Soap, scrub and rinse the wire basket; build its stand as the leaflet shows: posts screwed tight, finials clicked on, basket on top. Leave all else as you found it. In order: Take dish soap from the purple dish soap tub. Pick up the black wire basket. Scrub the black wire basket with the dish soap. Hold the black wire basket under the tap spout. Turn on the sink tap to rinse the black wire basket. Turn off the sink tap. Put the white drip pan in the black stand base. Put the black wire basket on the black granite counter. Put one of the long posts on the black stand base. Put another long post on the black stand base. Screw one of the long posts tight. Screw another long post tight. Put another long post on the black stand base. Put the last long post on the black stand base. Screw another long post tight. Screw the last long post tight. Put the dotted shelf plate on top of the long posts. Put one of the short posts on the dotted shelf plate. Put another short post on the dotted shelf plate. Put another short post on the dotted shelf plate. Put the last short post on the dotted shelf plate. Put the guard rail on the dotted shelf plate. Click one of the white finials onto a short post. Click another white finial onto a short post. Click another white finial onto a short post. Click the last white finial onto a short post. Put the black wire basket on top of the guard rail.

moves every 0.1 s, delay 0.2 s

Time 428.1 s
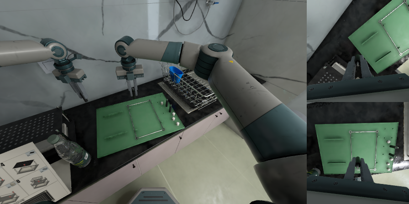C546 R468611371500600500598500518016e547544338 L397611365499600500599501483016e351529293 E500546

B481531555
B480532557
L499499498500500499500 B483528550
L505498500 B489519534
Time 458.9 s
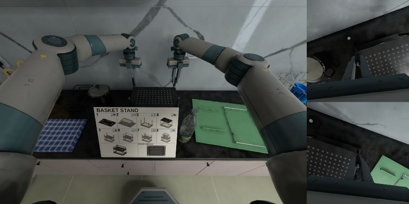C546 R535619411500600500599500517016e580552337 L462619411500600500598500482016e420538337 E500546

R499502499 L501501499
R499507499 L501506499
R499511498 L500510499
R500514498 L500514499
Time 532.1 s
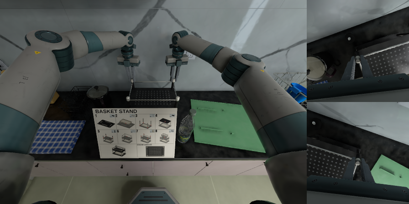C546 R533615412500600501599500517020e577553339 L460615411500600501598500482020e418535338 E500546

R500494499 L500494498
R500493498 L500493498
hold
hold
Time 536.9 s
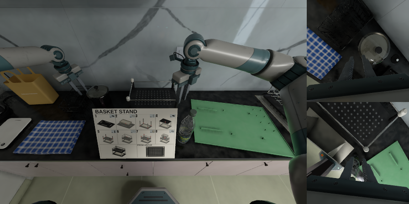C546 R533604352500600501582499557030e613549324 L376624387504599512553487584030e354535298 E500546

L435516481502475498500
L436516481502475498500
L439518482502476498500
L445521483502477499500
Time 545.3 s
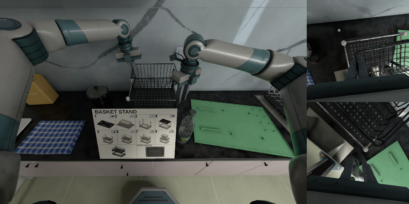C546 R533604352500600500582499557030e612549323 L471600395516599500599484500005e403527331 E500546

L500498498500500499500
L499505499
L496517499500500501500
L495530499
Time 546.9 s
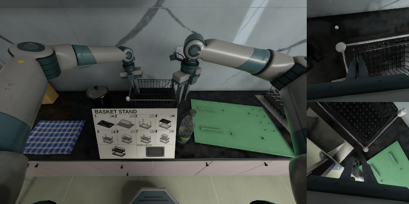C546 R533604352500600500582499557030e612549324 L470628395515599500599485500005e403542334 E500546

hold
hold
hold
L499498498
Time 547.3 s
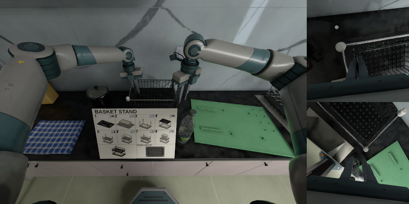C546 R533604352500600500582499557030e612549324 L470629395515599500599485500005e403542334 E500546

L498498498
hold
hold
hold
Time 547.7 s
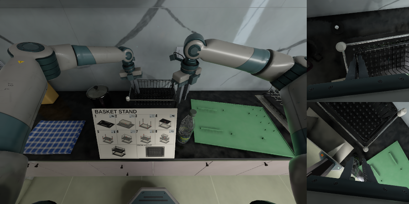C546 R533604352500600500582500557030e612549324 L469629395515599500599485500005e403542334 E500546

hold
L500499498500500500511
hold
hold
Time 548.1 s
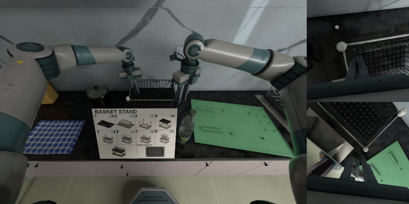C546 R533604352500600500582499557030e612549324 L469628395515599500599485500017e403542334 E500546

L500500499
hold
hold
L499492499
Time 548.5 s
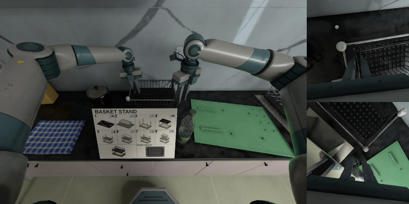C546 R533604352500600500582499557030e612549324 L469629395515599500599485500016e403542334 E500546

L497479498
L494462498e498481497
L492448498e497473495
L492445499
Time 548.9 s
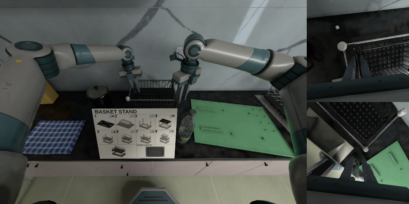C546 R533604352500600500582500557030e612549324 L469624395515599500599485500016e402539333 E500546

L493451499
L495466499
L497481499
hold
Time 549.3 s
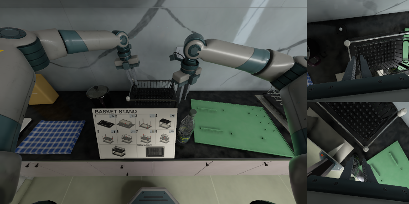C546 R533604352500600501582499557030e612549324 L466608395515599500599485500016e400531331 E500546

hold
hold
R501486498500500500540 L492494486500500501540
R505473495500500500540 L484489474500500502540
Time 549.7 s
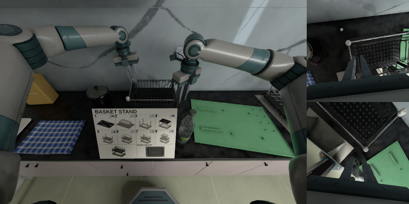C546 R533604352500600500582500557030e612549324 L466606395515599500599485500016e400530331 E500546

R519465488500500500540 L473482459500500503540e465482480
R533466478500500500518 L467479450500500503531e459479474
R546470472e541479469 L464476445500500503500e456478470
R552473469e546475461 L464476443500500503500
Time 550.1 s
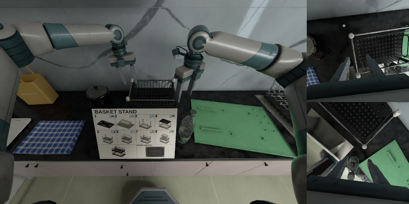C546 R538595349500600500582500557080e617544320 L459602385512599500599488500080e390525325 E500546

R554474469 L464476443499500504500
R554476468 L463477443499500504500
R553476469 L463477443499500504500
R551477470 L462477443499500504500e463488462
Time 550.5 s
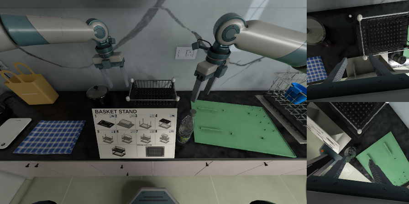C546 R555587340500600501582500557080e632538307 L447594367509600501600491500080e375519314 E500546

R544480474 L463477443499500504500e464489460
R535484479 L463476443499500504500e466491459
R521490487 L463477443499500504500e467494458
R510495493 L463478445
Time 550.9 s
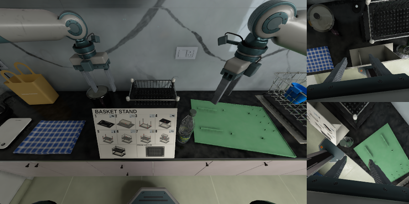C546 R570580331500600501582500557080e643537294 L435587349504600501600496500080e362515300 E500546

L468481453499500503500
L475485462
L485490476498500502500
hold
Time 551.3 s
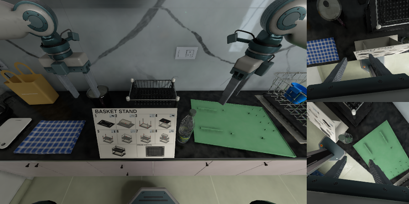C546 R573579330500600500582500557080e645537292 L425580334502600502600498500080e352515287 E500546

L498498495
hold
hold
hold
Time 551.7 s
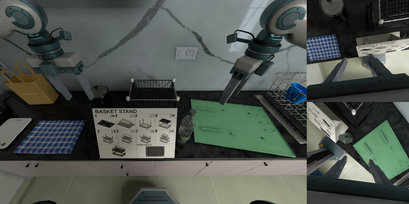C546 R573579330500600500582500557080e645537292 L423579331500600500600500500080e351515285 E500546

hold
hold
R499499498
hold
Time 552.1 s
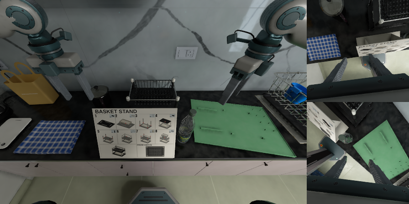C546 R573579330500600500582500557080e645537292 L423579330500600500600500500080e351515285 E500546

L500499499
R499498499
hold
hold
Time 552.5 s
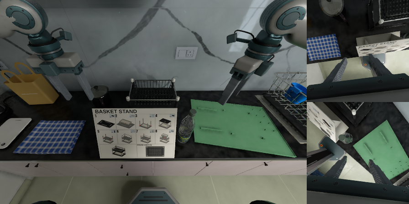C546 R573579330500600500582500557080e644537292 L423579330500600500600500500080e351515285 E500546

hold
hold
hold
hold
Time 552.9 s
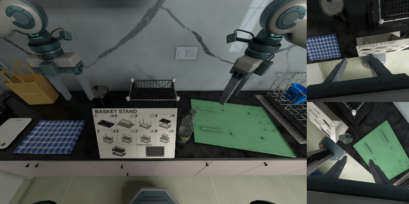C546 R573579330500600500582500557080e644536292 L423579331500600500600500500080e351515285 E500546

hold
hold
hold
hold
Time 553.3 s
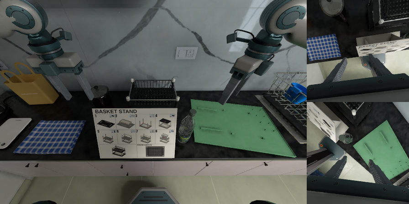C546 R573579330500600500582500557080e644536292 L423579331500600500600500500080e351515285 E500546

hold
hold
hold
hold
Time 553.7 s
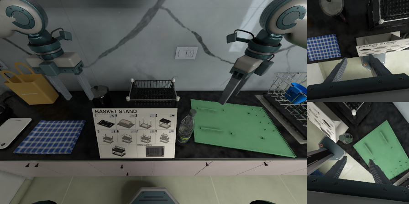C546 R573579330500600500582500557080e644536292 L423579331500600500600500500080e351515285 E500546

hold
hold
hold
hold
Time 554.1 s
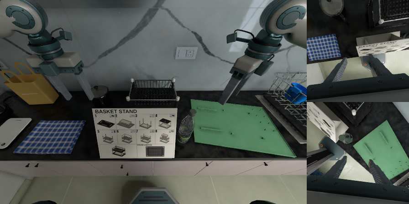C546 R573579330500600500582500557080e644536292 L423579331500600500600500500080e351515285 E500546

done
